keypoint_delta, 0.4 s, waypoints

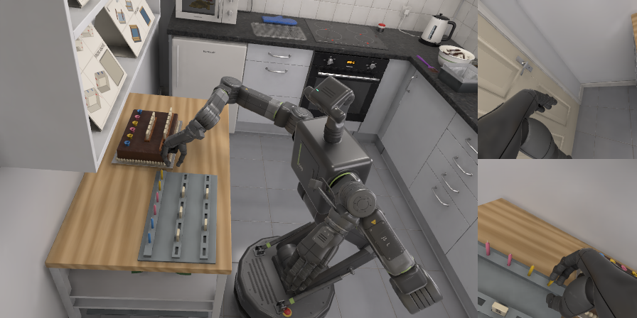R -138 884 991, -4 98 -21, -100 -5 -2, 20, tips 15 29 125, 24 64 125, 6 64 126, -10 40 66, -22 39 60. L 253 741 491, 0 100 1, 75 0 66, 96, tips 15 12 123, 21 -106 124, 4 -106 125, -13 -107 122, -28 -104 102. Base. Camera 999, 8 64 76, 99 -12 0

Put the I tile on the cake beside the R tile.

R546536344498500501507501500t500500500i500499500m500500500r500500500l501500499 L500500499500501501500501501 B500500500
